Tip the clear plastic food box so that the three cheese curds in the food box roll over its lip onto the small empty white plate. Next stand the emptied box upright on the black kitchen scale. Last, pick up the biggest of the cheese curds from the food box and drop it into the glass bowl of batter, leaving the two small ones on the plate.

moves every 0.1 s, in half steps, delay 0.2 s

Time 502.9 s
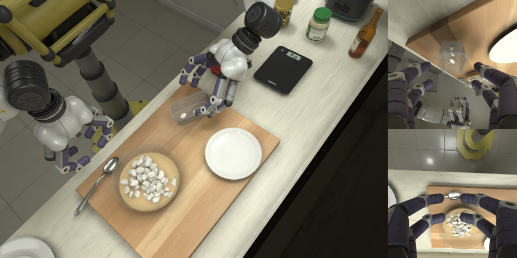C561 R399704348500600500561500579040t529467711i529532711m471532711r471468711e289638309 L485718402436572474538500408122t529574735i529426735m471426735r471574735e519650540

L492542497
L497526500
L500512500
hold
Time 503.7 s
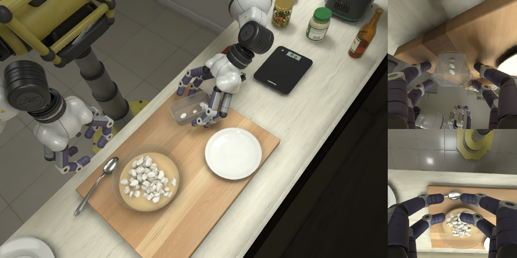C561 R399705348500600500561500579040t529467711i529532711m471532711r471468711e289638309 L481731400436572473538500408122t529574735i529426735m471426735r471574735e520655538

Lt500489500i500512500m500512500r500488500
Lt500489500i500512500m500512500r500488500
Lt500488500i500512500m500512500r500488500
Lt500488500i500512500m500512500r500488500
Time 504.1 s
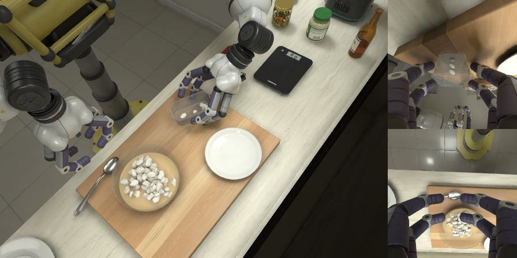C561 R399705348500600500561500579040t529467711i529532711m471532711r471468711e289638309 L481731400436572473538500408099t529563735i529438735m471438735r471563735e520655538

Lt500487500i500512500m500499500r500501500
Lt500499499i500501499m500503499r500497499
Lt500498498i500504498m500509498r500491498
L500500500t500495497i500510497m500516497r500485497
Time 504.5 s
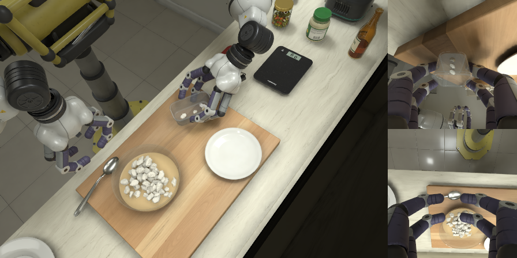C561 R399705348500600500561500579040t529467711i529532711m471532711r471468711e289638309 L481731400436572473538500408072t529548735i529451735m471443735r471557735e520655538

Lt500492498i500512497m500517497r500484497
hold
L501494498i500510499
L501482498
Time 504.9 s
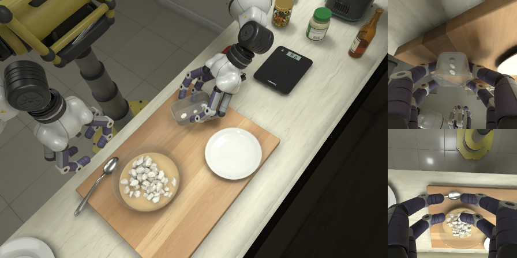C561 R399705348500600500561500579040t529467711i529532711m471532711r471468711e289638309 L481731400436572473538500408071t529548734i529452734m471445734r471555734e520655538

L507462491502504494500
L518438476504512485500
L524432463508520476500
L526440457511526470500
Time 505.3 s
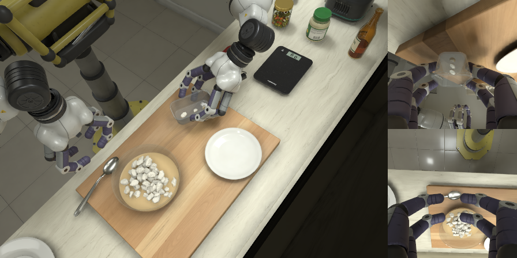C561 R399704348500600500561500579040t529467711i529532711m471532711r471468711e289638309 L483726399437574475537500407071t529548734i529452734m471445734r471555734e518651534

L524456456510528465500
L527466455508528463500
L533468452507530462500e422452396
L535470449504530462500e420456402
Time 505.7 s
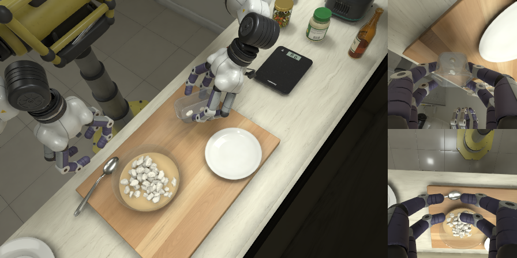C561 R399705347500600500561500579040t529467711i529532711m471532711r471468711e289638309 L489715391450586490519500402071t529548734i529452734m471445734r471555734e505640512

L537472446501530460500
L540476445499528459500
L543480442498528458500
L545484439495530458500
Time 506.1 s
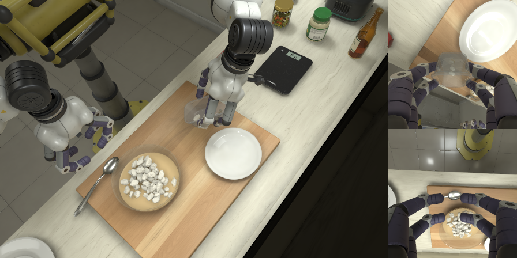C561 R399705347500600500561500579040t529467711i529532711m471532711r471468711e289638309 L497710383469595500499500400071t529548734i529452734m471445734r471555734e493635497

L547486440494530459500
L550490440491528460500
L552492437487528462500
L552494434484530462500
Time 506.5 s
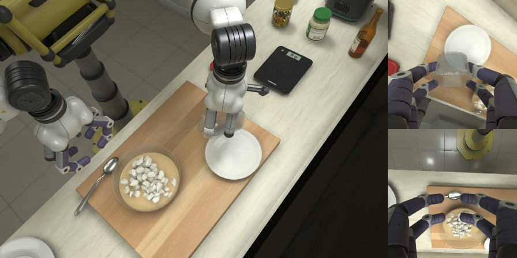C561 R399705347500600500561500579040t529467711i529532711m471532711r471468711e289638309 L509707369498600501475500403071t529548734i529452734m471445734r471555734e477634481

L552496434484530462500
L550498435483528464500
L549498437480526467500
L550500440479526471500e517480526
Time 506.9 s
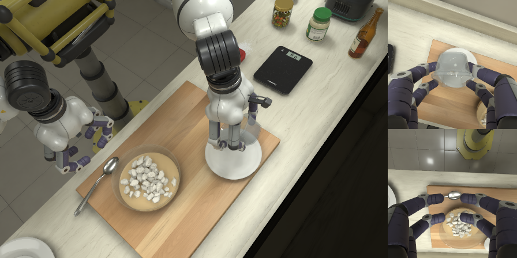C561 R399705348500600500561500579040t529467711i529532711m471532711r471468711e289638309 L520706356522597490455501411071t529548734i529452734m471445734r471555734e473633478

L546500445482522478500
L538500451487514485500
L527502463489508491500
hold
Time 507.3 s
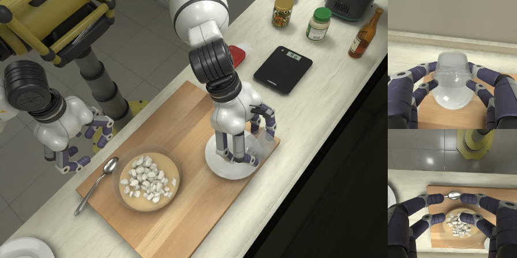C561 R399704348500600500561500579040t529467711i529532711m471532711r471468711e289638309 L530706344535591477442501419071t529548734i529452734m471445734r471555734e474632479

L505498497
hold
hold
hold
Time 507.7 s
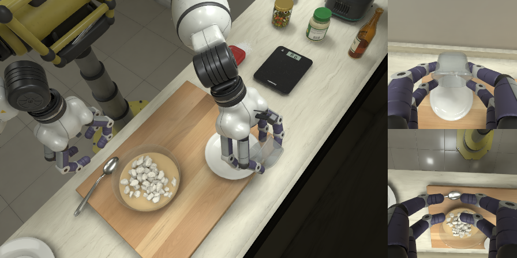C561 R399705348500600500561500579040t529467711i529532711m471532711r471468711e289638309 L533706340537589472439500421071t529548734i529452734m471445734r471555734e474635478

hold
L498500499
L500502497
hold
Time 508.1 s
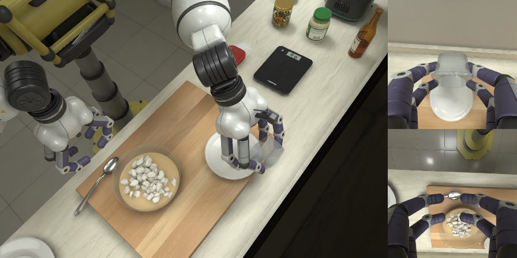C561 R399705348500600500561500579040t529467711i529532711m471532711r471468711e289638309 L534706339537588471439500421071t529548734i529452734m471445734r471555734e474634478

hold
hold
L493498505495500491500
L487500510488500483500
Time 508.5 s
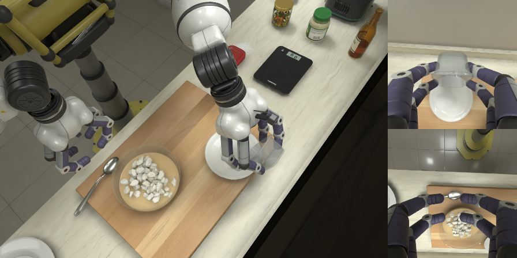C561 R399705347500600500561500579040t529467711i529532711m471532711r471468711e289638309 L534706339537588471439500421071t529548734i529452734m471445734r471555734e474635478

L479508517483500476500
L477518520481500475500
L474530523481502475500e507442546
L474532523480502477500e507460536
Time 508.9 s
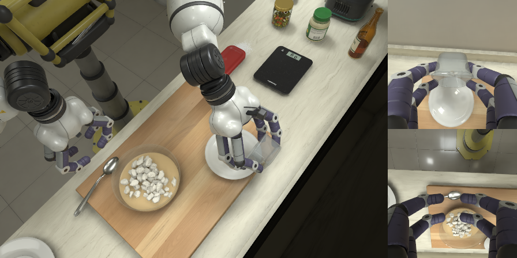C561 R399705348500600500561500579040t529467711i529532711m471532711r471468711e288638309 L532706340547581465440501420071t529548734i529452734m471445734r471555734e477625486

L478528521482502478500e513484525
L479522517486502482500e519504518
L484514510490500487500e526518513
L485510509490500487500e527524511
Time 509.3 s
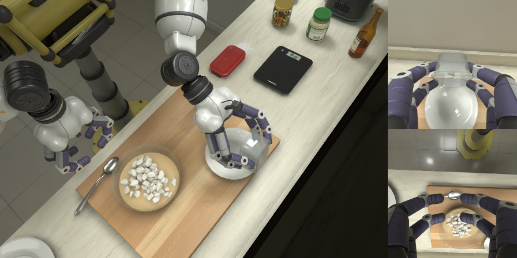C561 R399704348500600500561500579040t529467711i529532711m471532711r471468711e288638309 L527712345562562452439500421071t529548734i529452734m471445734r471555734e480616494

L487506510488500486500e519520505
L487504510490500484500i500511498r500485498
L487504510490500484500
L486506512490500484500
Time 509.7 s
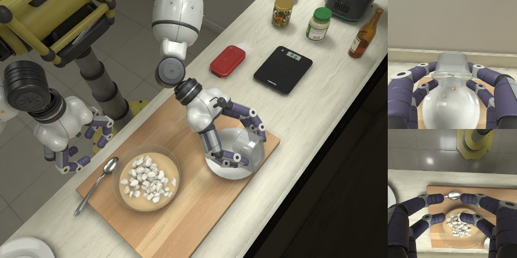C561 R399705348500600500561500579040t529467711i529532711m471532711r471468711e288638309 L524713347568551447439499421071t529548734i529452734m471445734r471555734e484619496

L489506511488498486500
L490506510490498487500
L489506507493500487500
L491504505494500488500
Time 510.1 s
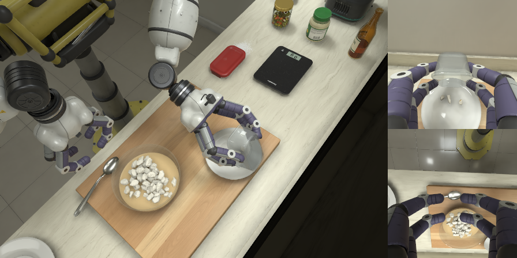C561 R399705348500600500561500579040t529467711i529532711m471532711r471468711e289638309 L521713349573539444439499421070t529548734i529452734m471445734r471555734e483621495

L493504505495498493500
L497502500
hold
L500498500501500498500
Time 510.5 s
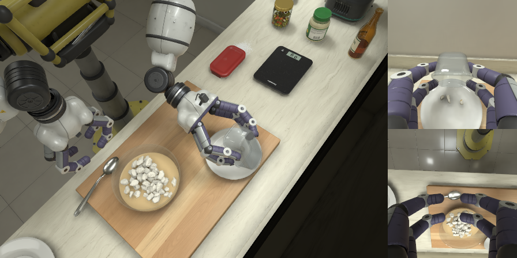C561 R399705348500600500561500579040t529467711i529532711m471532711r471468711e289638309 L520714350575532442439499421070t529548734i529452734m471445734r471555734e483622493

hold
hold
hold
hold
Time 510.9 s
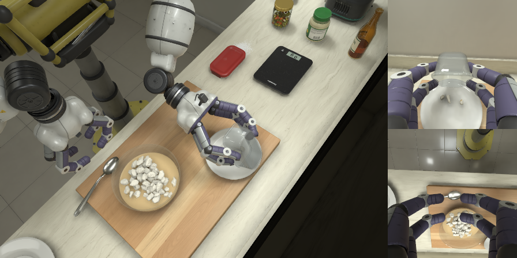C561 R399705348500600500561500579040t529467711i529532711m471532711r471468711e289638309 L520714350576531442439500421070t529548734i529452734m471445734r471555734e482622493

hold
hold
L500498500
hold
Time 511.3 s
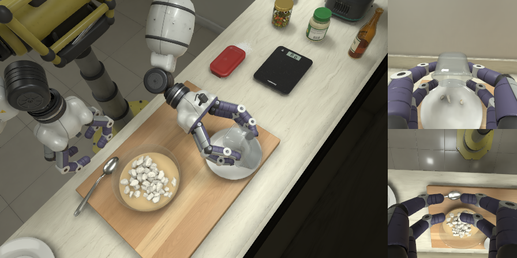C561 R399705348500600500561500579040t529467711i529532711m471532711r471468711e289638309 L520714350576531442439500421070t529548734i529452734m471445734r471555734e482622493

hold
L500500500498500499500
Rt500502500i500499500m500499500r500501500 L502494504497500500500
Rt500505499i500494498m500494498r500506498 L505478514498498503500e502480517
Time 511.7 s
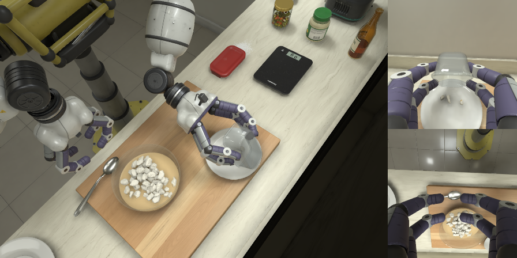C561 R399705348500600500561500579040t529467711i529532711m471532711r471468711e289638309 L520714350576531442439500421070t529548734i529452734m471445734r471555734e482622493

Rt500501499i500499499m500499499r500501499 L513460528496492512500e510468536
Rt500504498i500493497m500493497r500507497 L525454550489484527500e529466561
R507498501t500499500i500500501m500500501r500500501 L537462570484476543500e548474581
R526490503500498500500t500503499i500495499m500495499r500505499 L545470579480472548500e555482592
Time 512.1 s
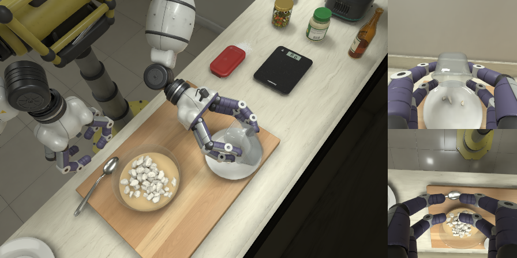C561 R399705347500600500561500579034t529470710i529529709m471529709r471471709e288638309 L521708354576533444442494418070t529548734i529452734m471445734r471555734e485617500

R550482504498496499500t500499501i500503502m500503502r500497502 L546480581480472548500e557494593
R578480505497492495500 L546488584481474546500e556500597
R599482506496488489500 L549490589480472548500e557506606
R608486508495484486500 L553494592481472546500e556512607
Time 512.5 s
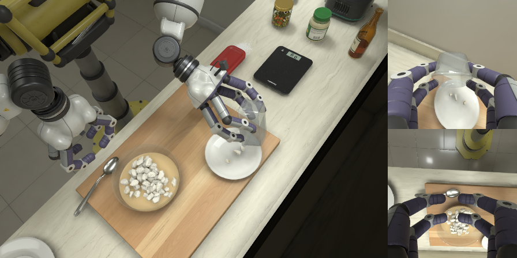C561 R406702348501600500559499581031t529471710i529527710m471527710r471472710e297635310 L530704371572551452466466412070t529548734i529452734m471445734r471555734e497615519

R606490507494482485500 L550500592483474545500e552518609
R608496505494482482500 L551504591483476545500e548522611
R609500507494482482500 L551506593483474545500e545530611
R608502505494484482500 L554510593483474545500e542538612
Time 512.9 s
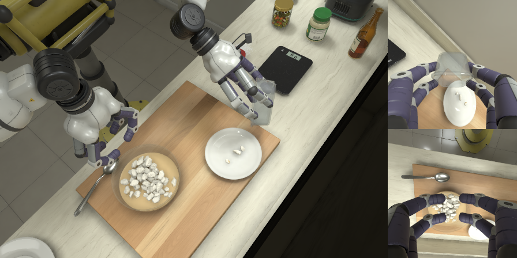C561 R428699349509600498549497587033t529471710i529530710m471530710r471470711e313633312 L539703390561567457497448415070t529548734i529452734m471445734r471555734e508618542

R608504505495484483500 L553514592481474546500e537542612
R606508507495484483500 L553518592481474546500e532548609
R608512505494486482500 L552516589481474546500e526550607
R608514505495486481500 L551522591483472548500e523556604
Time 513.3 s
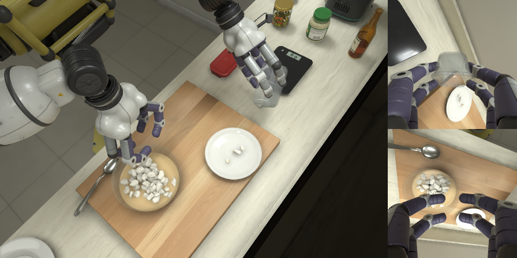C561 R449700350517598497539496592034t529471710i529530711m471530711r471470711e324634315 L548706407547577457527442423070t529548734i529452734m471445734r471555734e514624559

R608516505496484482500 L549526587480474548500e518560598
R606518504495484483500 L547530580480472548500t500494500
R608522505494484482500 L548530578479472550500
R608522505495484481500e550522517 L545532573479472550500
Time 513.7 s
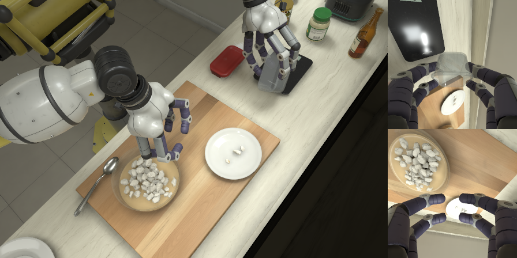C561 R474703352528596497526495596034t529471710i529530711m471530711r471470711e341638320 L558711427526584453563448442070t529548734i529452734m471445734r471555734e519638585

R606526504495484481500e548524517 L541536568479472550500
R604530503493484479500e546530516 L534538560479470550500
R602538503493484479500e545538514 L531542552479472550500
R600542502493482479500e540544514 L527548549479472550500
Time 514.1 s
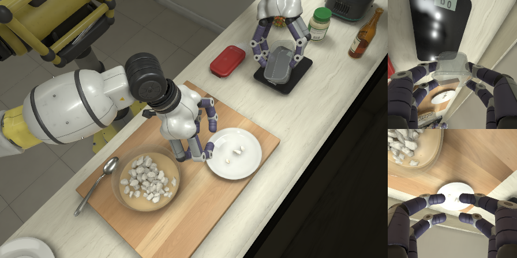C561 R494707353536593498515496599034t529470710i529530711m471530711r471470711e351641324 L565716440508583445586466462071t529548735i529452734m471445734r471555734e520649598

R596548504495482481500e542546515 L527556547481474544500
R580554504495488483500 L521564534487484526500
R563556501497494488500 L511562521494492511500
R536550500 L503546510
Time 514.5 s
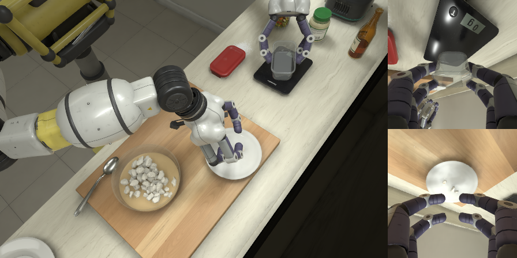C561 R518717354546589501500499600034t529470710i529530711m471530711r471470711e365652330 L571728451492573433599498486071t529548735i529452734m471445734r471555734e519664610

R518540499 L499530504
R505520497
hold
R498500499 L500500500500500500500
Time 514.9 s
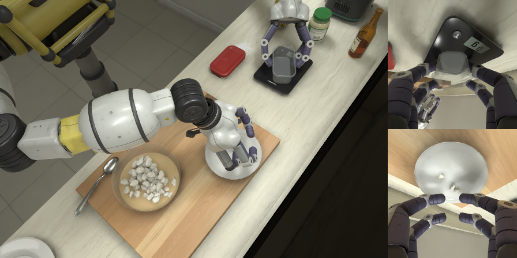C561 R525726354549587501498499600034t529470710i529530711m471530711r471470711e369658331 L572736453491572431599500487071t529548735i529452734m471445734r471555734e519667611

hold
R500500500498500499500
hold
hold
